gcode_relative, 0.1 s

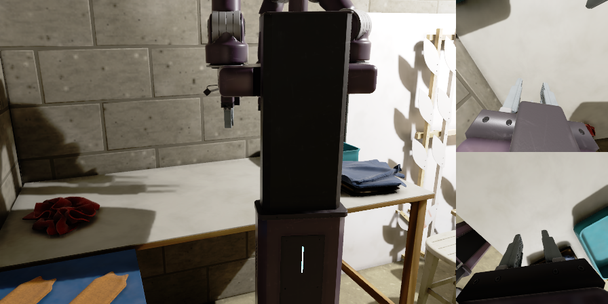R 288 37 1042, 0 0 -100, 99 -17 0, 40. L 393 169 1039, -1 0 -100, -98 21 1, 40. Base. Camera -1136 249 1342, 96 -5 -27, -5 -100 -2

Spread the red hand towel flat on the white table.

T1 G91 G1 X0.0 Y0.0 Z0.0 A0.1 B-0.2 C0.0 S39.8
T2 G91 G1 X0.0 Y0.0 Z0.0 A-0.1 B0.0 C0.3 S39.7
M100 (base) -2.5 20.1 3.7
